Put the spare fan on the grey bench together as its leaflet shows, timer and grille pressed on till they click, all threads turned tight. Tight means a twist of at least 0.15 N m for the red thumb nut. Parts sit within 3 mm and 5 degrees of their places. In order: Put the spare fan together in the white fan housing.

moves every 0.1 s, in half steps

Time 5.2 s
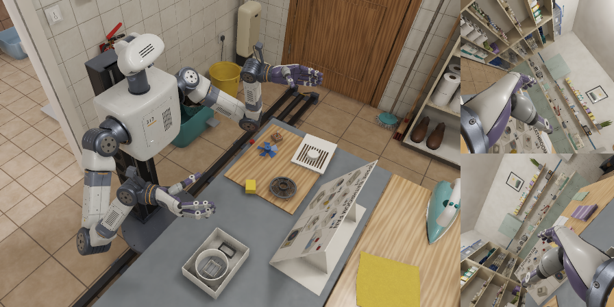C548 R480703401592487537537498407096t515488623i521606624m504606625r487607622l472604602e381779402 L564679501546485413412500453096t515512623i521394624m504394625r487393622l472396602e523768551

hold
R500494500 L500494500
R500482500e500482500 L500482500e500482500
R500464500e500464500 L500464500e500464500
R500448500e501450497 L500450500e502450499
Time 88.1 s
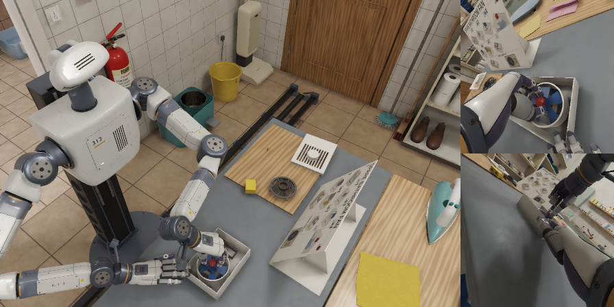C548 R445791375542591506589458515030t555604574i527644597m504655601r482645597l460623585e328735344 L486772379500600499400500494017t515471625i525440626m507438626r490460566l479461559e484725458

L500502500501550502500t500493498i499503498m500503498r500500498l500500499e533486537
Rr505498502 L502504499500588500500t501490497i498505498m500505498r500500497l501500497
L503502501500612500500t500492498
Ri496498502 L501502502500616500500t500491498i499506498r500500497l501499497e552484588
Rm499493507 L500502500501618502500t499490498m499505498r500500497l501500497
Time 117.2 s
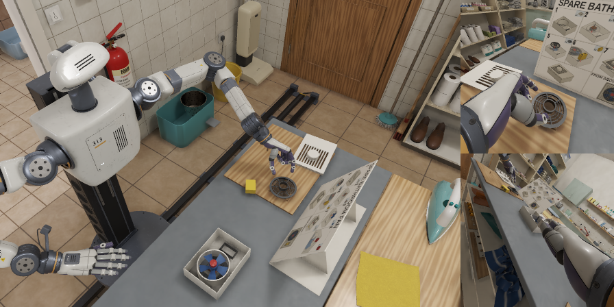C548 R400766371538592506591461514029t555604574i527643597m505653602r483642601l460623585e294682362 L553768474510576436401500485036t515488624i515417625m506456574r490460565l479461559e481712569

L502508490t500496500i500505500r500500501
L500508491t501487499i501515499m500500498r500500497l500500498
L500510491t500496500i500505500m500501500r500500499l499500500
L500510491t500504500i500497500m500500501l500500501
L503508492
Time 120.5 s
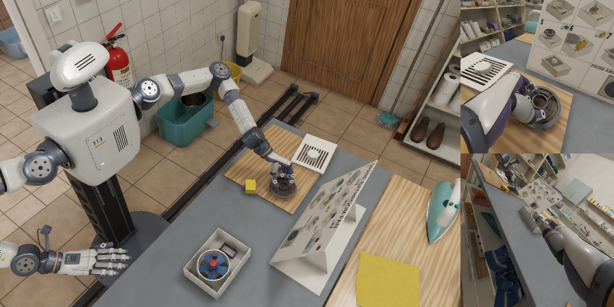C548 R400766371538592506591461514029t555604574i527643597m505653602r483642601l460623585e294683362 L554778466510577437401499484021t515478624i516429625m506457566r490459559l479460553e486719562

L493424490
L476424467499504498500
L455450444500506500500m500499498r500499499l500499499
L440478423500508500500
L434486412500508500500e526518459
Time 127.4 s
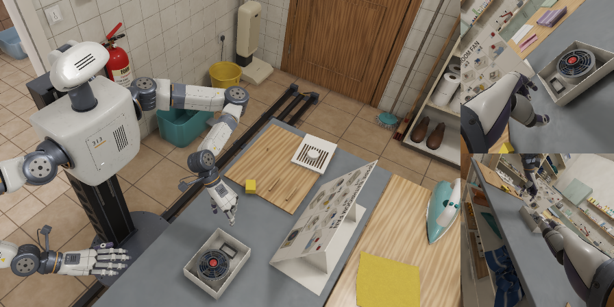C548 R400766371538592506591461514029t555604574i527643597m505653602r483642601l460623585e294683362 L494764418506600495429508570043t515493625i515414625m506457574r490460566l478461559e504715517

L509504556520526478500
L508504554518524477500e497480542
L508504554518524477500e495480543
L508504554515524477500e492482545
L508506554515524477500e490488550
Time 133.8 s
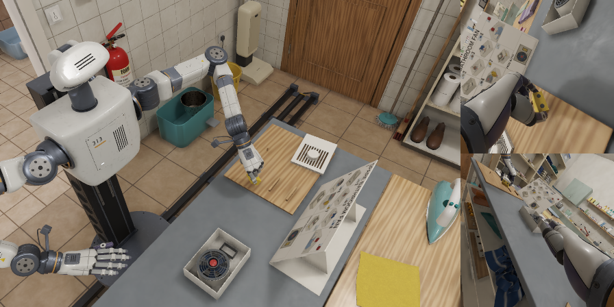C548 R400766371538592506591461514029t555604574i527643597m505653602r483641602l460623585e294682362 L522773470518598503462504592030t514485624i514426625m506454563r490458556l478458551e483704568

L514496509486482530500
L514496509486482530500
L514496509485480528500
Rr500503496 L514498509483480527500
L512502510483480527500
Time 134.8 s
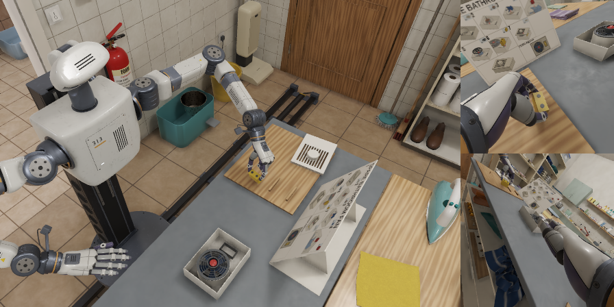C548 R400766371538592506591461514029t555604574i527643597m505653602r483642601l460623585e294682362 L526773473473592471432503573030t514485624i514426625m506454563r490458556l478458551e480705571

L509504509482484521500
L509504509483484520500
L508508507485486519500
L506516508485486519500
L505526506485486519500
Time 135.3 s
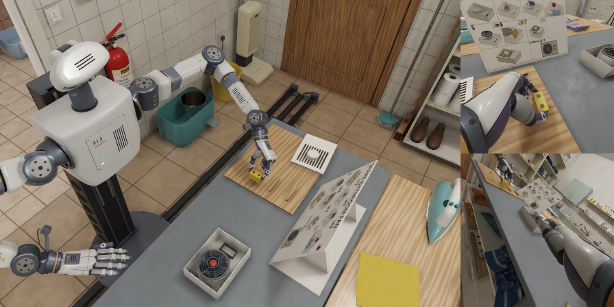C548 R400766371538592506591461514029t555604574i527643597m505653602r483642601l460623585e294682362 L528774475463581454422500563030t514485624i514426625m506454563r490458556l478458551e479706572

L505520504490490512500t500470493i505530491r500499500
hold
L500500500
hold
hold
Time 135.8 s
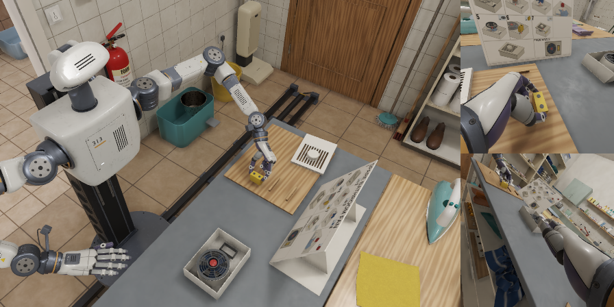C548 R400766371538592506591461514029t555604574i527643597m505653602r483642601l460623585e294682362 L528777475461577449420499559030t512485624i514426625m506454563r490457556l478458551e479707571

L500502500t504470493
L500504500
L500508500
L500510500
L500508500
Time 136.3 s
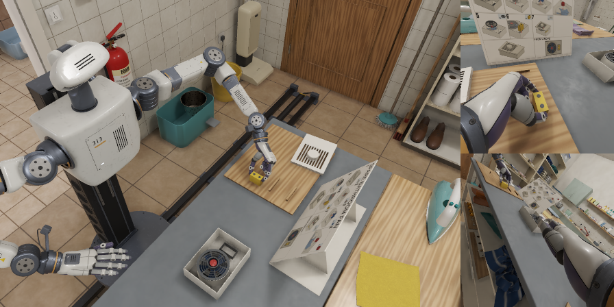C548 R400766371538592506591461514029t555604574i527643597m505653602r483642601l460623585e294682362 L528778475461577449420499559030t514485624i514426625m506454563r490457556l478458551e480707571

hold
L500500500
hold
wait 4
Lt501480497i503520496
L498502501t500495500i501505500
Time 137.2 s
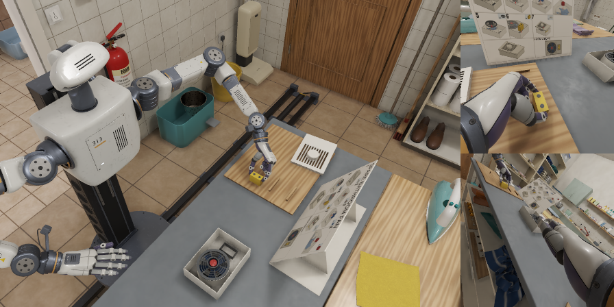C548 R400766371538592506591461514029t555604574i527643597m505653602r483642601l460623585e294682362 L528778475461577449420499559030t514485624i514425625m506454563r490457556l478458551e480707571

Lt500502500i500499500
Lt500504500i500497500
Lt500506500i500494500m500500501r500501501l500500501
Lt500509500i500489500m500501505r500502504l501502504
Lt501505500m500502507l501503504
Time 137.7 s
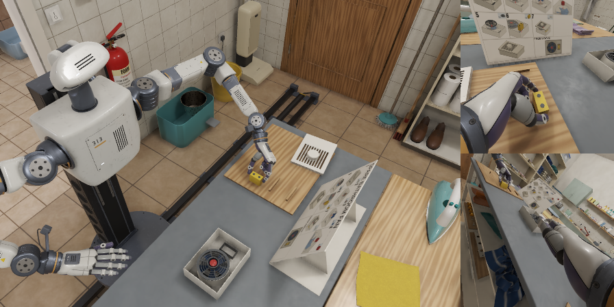C548 R400766371538592506591461514029t555604574i527643597m505653602r483642601l460623585e294682362 L528778475461577449420499559040t514492625i514418626m506455564r490458557l478458552e480707571

Lt501502500i501495500m500502507r500501506l501501503
Lt501499500i501500500m500500506l501502503
Lm500500505l501502503
Lt500499500r500500502l501501503
Lr500500502
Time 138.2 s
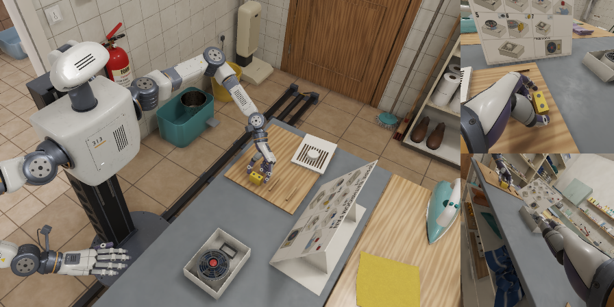C548 R400766371538592506591461514029t555604574i527643597m505653602r483642601l460623585e294682362 L528778475461577449420499559043t515493625i515414625m506456574r490459564l479462558e480707571

Lr500500502
L500498500r500500502l500500501
L505476504505500497500l500500501
L510444511512500492500r500501501
L507440510516500487500l500499501
L501460502519500485500
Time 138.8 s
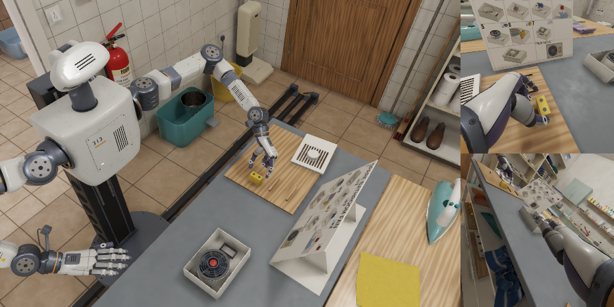C548 R400766371538592506591461514029t555604574i527643597m505653602r483642601l460623585e294682362 L529770477465582454419499559043t515493625i515414625m506456574r490460566l479461559e477705573

L494478492523500484500
L491484487527500479500
L490486485529500478500
Rr500499500 L489486483531502477500
Rr500503496 L489488483531500477500
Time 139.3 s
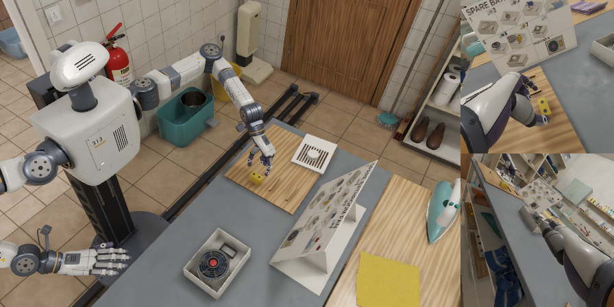C548 R400766371538592506591461514029t555604574i527643597m505653602r483641602l460623585e294682362 L528766475480595475419499559043t515493625i515414625m506456574r490460566l479461560e478704572

L489490483530500475500
L489490483532500474500
L488490481533500476500
L488490481531500477500
L489492483531500477500
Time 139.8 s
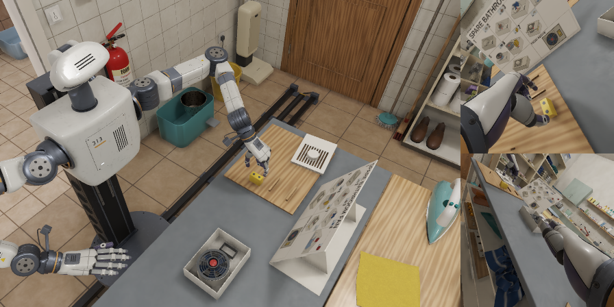C548 R400766371538592506591461514029t555604574i527643597m505653602r483642601l460623585e294682362 L526764472501600502419500559043t515493625i515414625m506456574r490460566l479461560e485704565

L487492484531500477500e539492453
L487492484531500477500e539490446
L490494485528500481500e532490449
L492498488522500486500
L496498493513500491500
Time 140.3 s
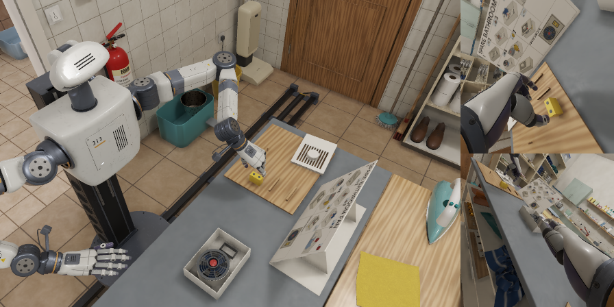C548 R400766371538592506591461514029t555604574i527643597m505653602r483642601l460623585e294683362 L524762469518595526419500558043t515493625i515414625m506456574r490460566l479461560e493702554

hold
hold
hold
hold
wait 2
L506540515500502500500
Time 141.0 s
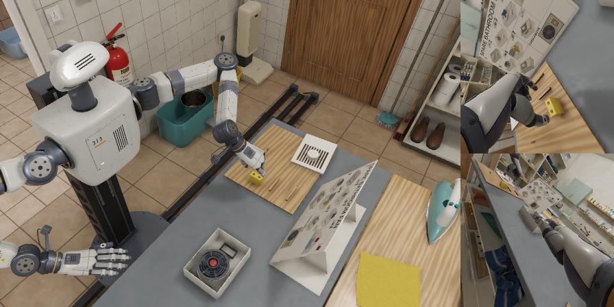C548 R400766371538592506591461514029t555604574i527643597m505653602r483642601l460623585e294682362 L524761469520594528419500559043t515493625i515414625m506456574r490460566l479461560e494702552

L512576528500504500500
L514588531500504500500
L514568522
L508540512
Rr500499500 L503518505
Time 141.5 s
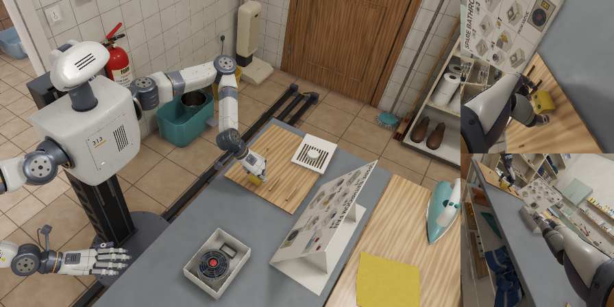C548 R400766371538592506591461514029t555604574i527643597m505653602r483642601l460623585e294682362 L527778474521594527420500560043t515493625i515414625m506456574r490460566l479461560e492707556

Rr499503496 L500504500
hold
hold
hold
Rr500503496 Lt500497500i500505500
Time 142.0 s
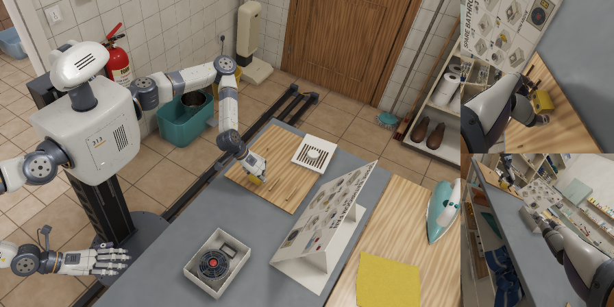C548 R400766371538592506591461514029t555604574i527643597m505653602r482642601l460623585e294682362 L527778474521594527420500560043t515493625i515414625m506456574r490460566l479461560e492707556

L500500500
Lt500497500i500505500
Lt500497500i500505500
Lt500497500i500505500
Lt500497500i500505500
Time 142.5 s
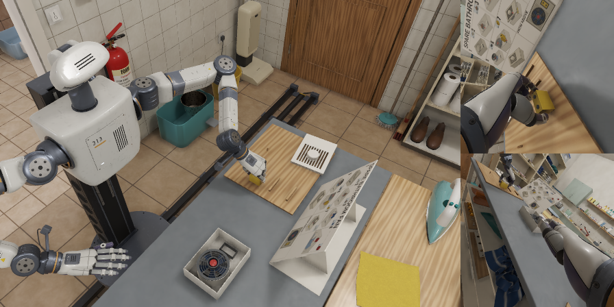C548 R400766371538592506591461514029t555604574i527643597m505653602r483642601l460623585e294682362 L527778474521594527420500560034t515489625i515422626m506456574r490460566l479461560e492707556

Lt500496500i500505500
Lt500496500i500505500
Li500505499
Lt501485498i501515497m500500498r500499498l500500498
Lt502474495i503525493m500500497r500500497
Lt502471493i503527492m500500497l501500497
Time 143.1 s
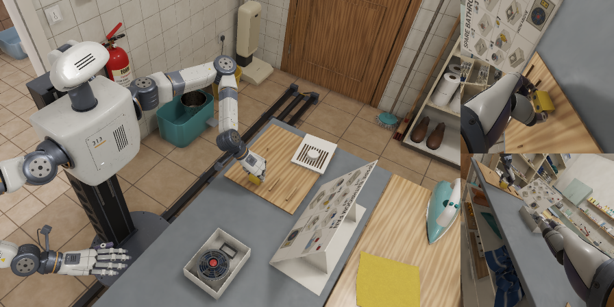C548 R400766371538592506591461514029t555604574i527643597m505653602r483642601l460623585e294682362 L527779474521594527420500560030t515486624i515426625m506456572r490460564l478461558e492707556

Lt502470493i504529491m500500497r500500497
Lm500500497r500500497l501499498
Lm500500497l501499498
Lm500500497r500500497l500500498
Lm500500497l500500498
L500492500
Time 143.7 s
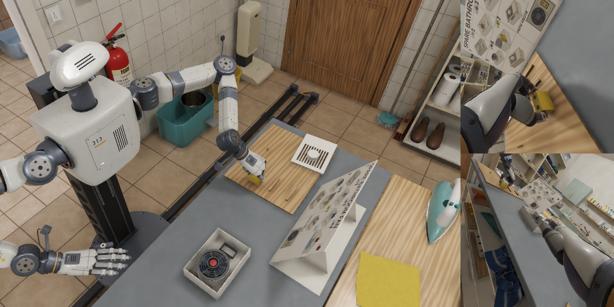C548 R400766371538592506591461514029t555604574i527643597m505653602r483642601l460623585e294682362 L527778474521594527420500560029t515485624i515426625m506456566r490460559l479460554e492707556

L500456500m500500497r500499497l500499498
L497416495e496472509
L491410473e510472488
L481434447i504530491m500499498r500499499l500499498e524476456
L471464418
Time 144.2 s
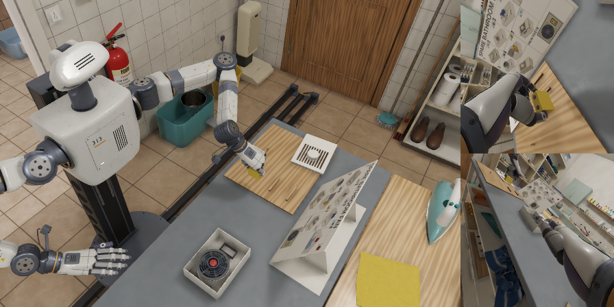C548 R400766371538592506591461514029t555604574i527643597m505653602r483642601l460623585e294683362 L524762467521594527420500560029t515485624i514426625m506456563r490459557l478459551e493702554

L465482399
L463494389r499499499
L461496390e539494376
L460496388
L461498390
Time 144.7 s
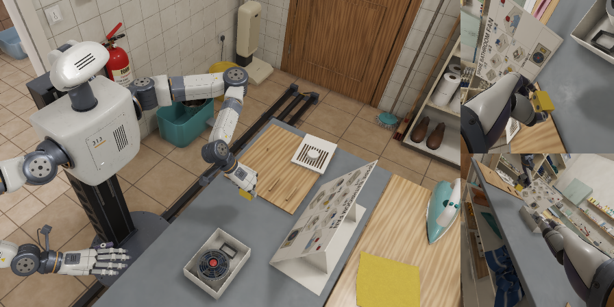C548 R400766371538592506591461514029t555604574i527643597m505653602r483642601l460623585e294682362 L514760440521594527420500560030t515485624i514426625m506455563r490458556l478458551e504701525

L461500390
L461502390502500499500e502500373
L461504390e493502378
L462506391500500500500t500470493r500499500e486506381
L461508390e477510386
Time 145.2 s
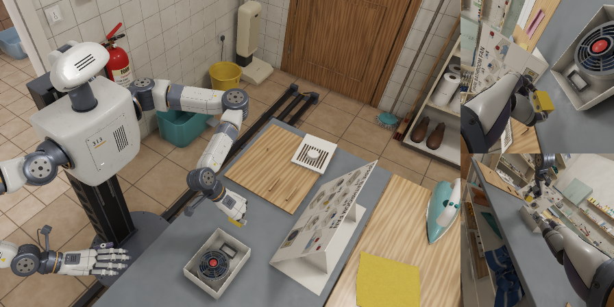C548 R400766371538592506591461514029t555604574i527643597m505653602r483642601l460623585e294682362 L505761412520594528420499560030t514485624i514426625m506455563r490457556l478458551e504702494

L463508395e470506390
L469510415500500500500
L479506441
L489502470
hold
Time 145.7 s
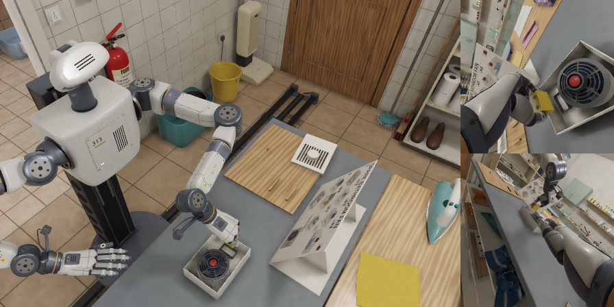C548 R400766371538592506591461514029t555604574i527643597m505653602r483642601l460623585e294682362 L499763396520594529420499560030t513485624i514426625m506455563r490457556l478458551e497704475

hold
hold
hold
hold
hold
L499530498498496501500
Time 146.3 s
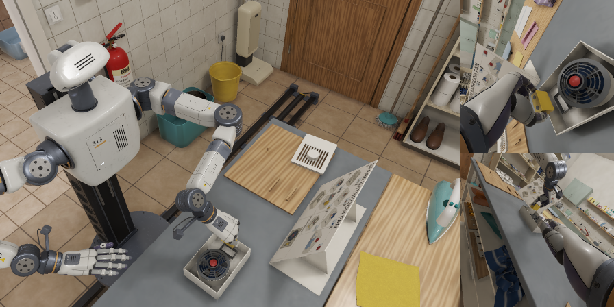C548 R400766371538592506591461514029t555604574i527643597m505653602r483642601l460623585e294682362 L499763396520594528420499560030t513485624i514426625m506455563r490457556l478458551e497704475

L497558499496492502500
L497566499496492502500
L500548500
L500526500
hold
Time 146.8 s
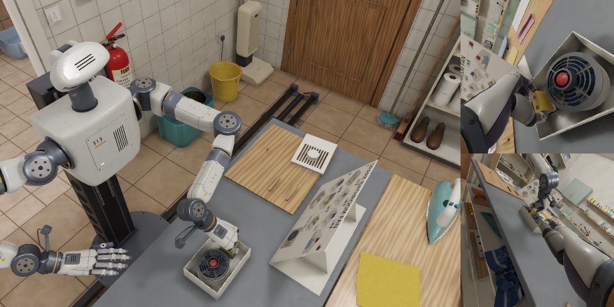C548 R400766371538592506591461514029t555604574i527643597m505653602r483642601l460623585e294682362 L498775396518594527417500556030t513485624i514426625m506455563r490457556l478458551e497712474

L500500500
Rr500499500
Rr500503496
hold
Lt503470493
hold
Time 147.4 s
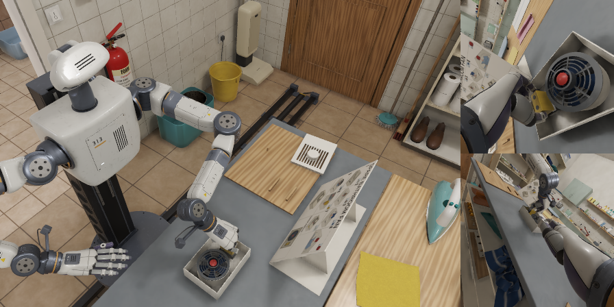C548 R400766371538592506591461514029t555604574i527643597m505653602r483642601l460623585e294682362 L498775396518594527417500556030t513485624i514426625m506455563r490457556l478458551e497712474

hold
L500502500
L500506500498502501500
L498512501498504501500
L498512501e501500502
L500512500
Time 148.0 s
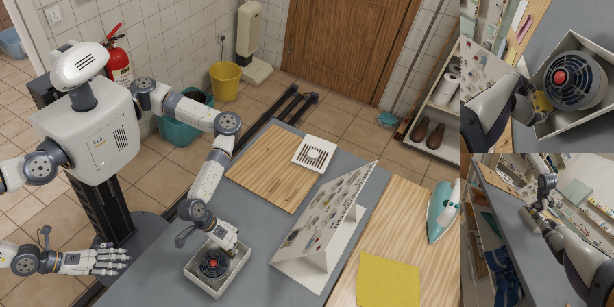C548 R400766371538592506591461514029t555604574i527643597m505653602r483642601l460623585e294682362 L498777396519595526418500558030t513485624i514426625m506455563r490457556l478458551e497712474

L500512500
L498516501
L498516501
L500500500
L500494500500500500500
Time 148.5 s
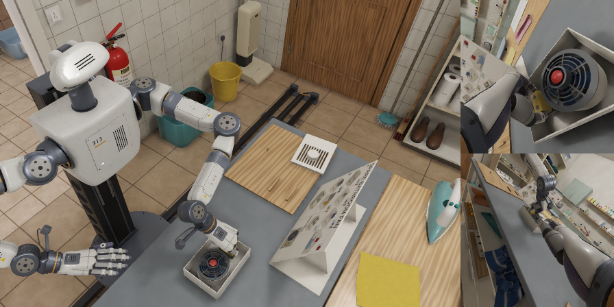C548 R400766371538592506591461514029t555604574i527643597m505653602r483642601l460623585e294682362 L498778395519595526418500558030t513485624i514426625m506455563r490457556l478458551e497713474

hold
hold
hold
hold
Lt504468492i506531490
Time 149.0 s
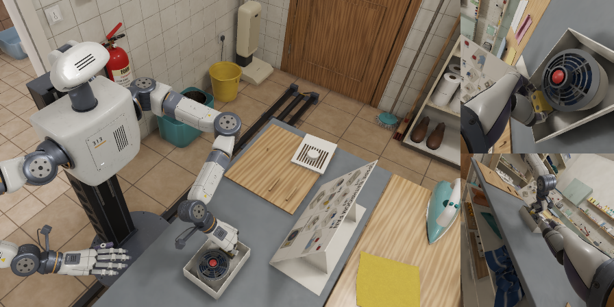C548 R400766371538592506591461514029t555604574i527643597m505653602r483642601l460623585e294682362 L498778396519595526418500558030t513485624i514426625m506455563r490457556l478458551e497713474

Rr500499500 L498500501t504465491i506534489
Rr499503496 L498506501
L497512499i502535488
L497514499
Rr500504495 L500516500
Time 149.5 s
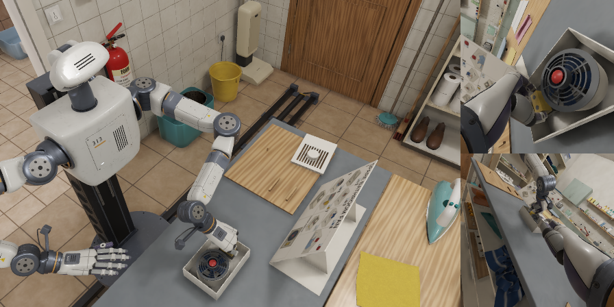C548 R400766371538592506591461514029t555604574i527643597m505653602r482642601l460623585e294682362 L498779395519595526418501558029t513485624i514426625m506455563r490457556l478458551e496713474

L501518502
L501522502
L501524502t506465490
Rr500499500 L502528504
Rr500503496 L502530504
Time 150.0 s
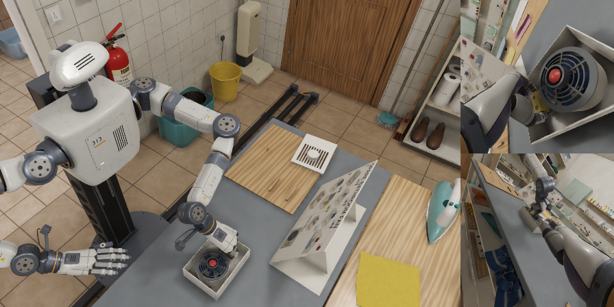C548 R400766371538592506591461514029t555604574i527643597m505653602r483640603l460623585e294683362 L498780395519595525418501558029t512485624i514426625m506455563r490457556l478458551e496715474

L501528502
L501532502t506465491
L502502499501500502500
hold
hold
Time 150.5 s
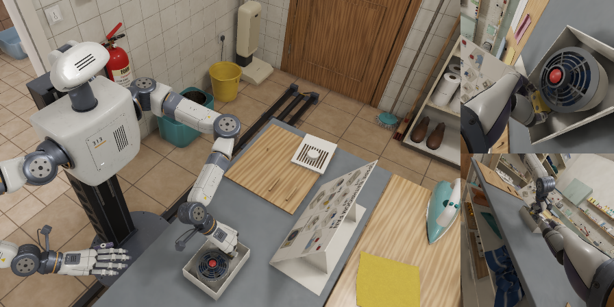C548 R400766371538592506591461514029t555604574i527643597m505653602r483642601l460623585e294683362 L498780395519595526418501558030t513486624i514427625m506455563r490457556l478458551e496715474

hold
hold
L501506502
L502502499
hold
hold
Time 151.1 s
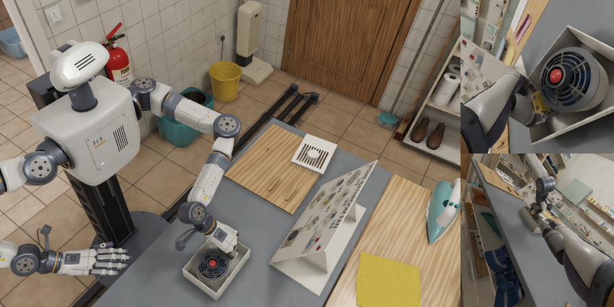C548 R400766371538592506591461514029t555604574i527643597m505653602r483642601l460623585e294682362 L498780395519595526418501558030t512486624i514427625m506455563r490457556l478458551e496715474

Lt503464491i505533489
Lt503469493i504529491
Lt501487499i502512498
Lt501501500i501499500
Lt501503500i501497500
Rr500499500 Lt500504500i500495500
Rr499503496 Lt501506500i500490500m500501504r500502503l500501503
Lt502504500i500492500m500501506r500503504
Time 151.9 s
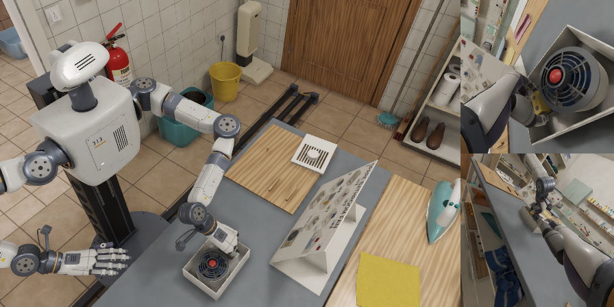C548 R400766371538592506591461514029t555604574i527643597m505653602r483641603l460623585e294682362 L498780395519595526418501558040t513492624i514419625m506456564r490458558l478459552e496715474

Lt502500500m500499507r500502506l501502506
Li500499500m500500506l501501503
Lm500500505
Rr500503496 Lt500498500m500501504r500500502l500500502
Lr500500502
Lr500500502
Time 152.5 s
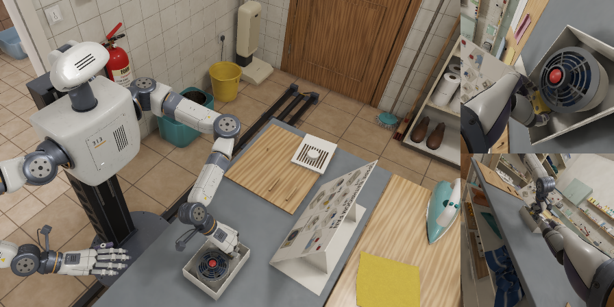C548 R400766371538592506591461514029t555604574i527643597m505653602r483642601l460623585e294682362 L498780395519595526418501558039t515491624i515416625m506457574r490460564l478460558e496715474

Lr500500502l500500502
L498488501498500501500r500500502
L499460503495498503500
L502438508490494503500
L505430513487492505500
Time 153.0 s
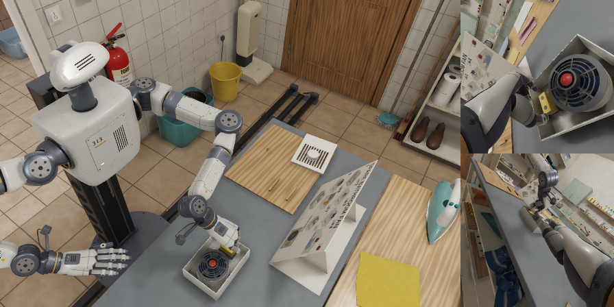C548 R400766371538592506591461514029t555604574i527643597m505653602r483642601l460623585e294682362 L498772396517596522417502556039t515490624i515416625m506457574r490460566l478460559e498712476

L512440523485492506500t500504500i500497500l501501500
L526458536482492505500e523484562
L537478550480492506500e524488577
L544488563479490507500
L548494570477490508500
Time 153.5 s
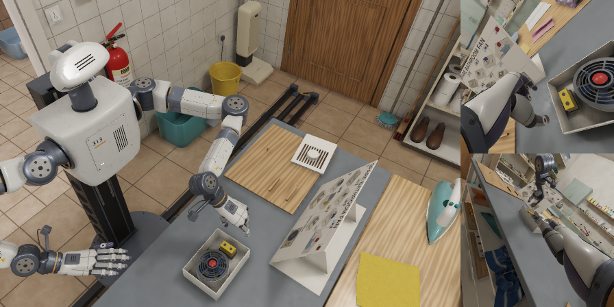C548 R400766371538592506591461514029t555604574i527643597m505653602r483642601l460623585e294682362 L506764407511599506413507548044t515494624i515413625m506457574r490460566l479461559e503709493

L548498570478490509500
L550500571478488509500
L548500570479490507500e499506606
L548500570479490507500e493502603
L548500570479490507500e486502600
